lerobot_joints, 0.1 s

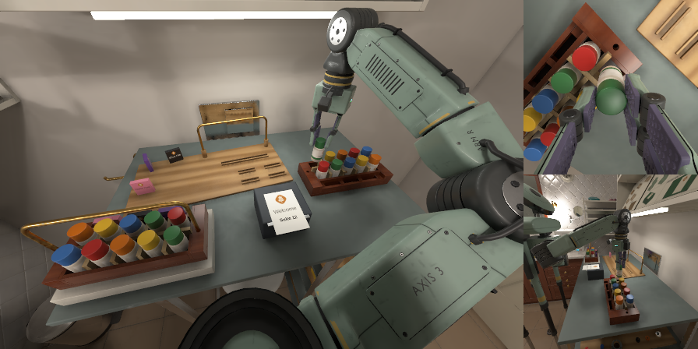R joints 77 111 -67 87 111 -112 59, 655 -244 145, 0 1 -100, 65 76 0, 28. Torso joints 617. Base. Head -8 43. Camera 238 -11 419, 72 -10 -68, -13 -99 0
{"j1.pos": 76.9, "j2.pos": 110.7, "j3.pos": -67.4, "j4.pos": 86.6, "j5.pos": 111.3, "j6.pos": -112.3, "j7.pos": 59.0, "grip.pos": 23, "t1.pos": 617.3, "forward.pos": 0.0, "left.pos": 0.0, "turn_left.pos": 0.0, "pan.pos": -7.7, "tilt.pos": 43.1}

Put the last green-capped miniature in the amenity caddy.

{"j1.pos": 77.3, "j2.pos": 109.9, "j3.pos": -67.7, "j4.pos": 87.2, "j5.pos": 110.4, "j6.pos": -111.6, "j7.pos": 58.6, "grip.pos": 19, "t1.pos": 617.5, "forward.pos": 0.0, "left.pos": -0.1, "turn_left.pos": 0.0, "pan.pos": -7.7, "tilt.pos": 43.1}
